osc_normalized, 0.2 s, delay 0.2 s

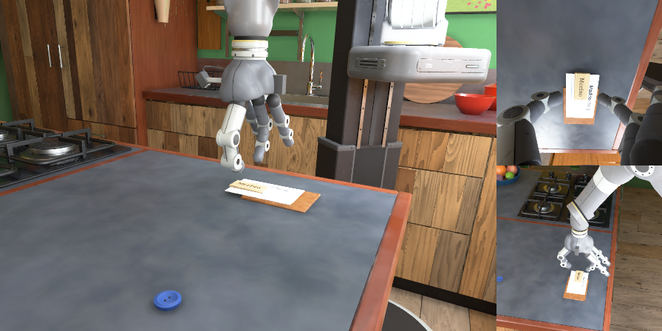R 238 -471 63, -1 1 -100, -71 71 1, 61, tips 0 -40 167, 30 125 157, 0 43 174, -30 124 157. Camera 846 -669 248, -91 30 -29, 30 95 3

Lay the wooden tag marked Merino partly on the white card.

[0.043, -0.045, 0.114, 0.000, 0.000, 0.000, 0.02, 0.000, -0.007, 0.001, 0.000, 0.000, 0.000, 0.000, 0.000, 0.000, 0.000, 0.000, 0.000]
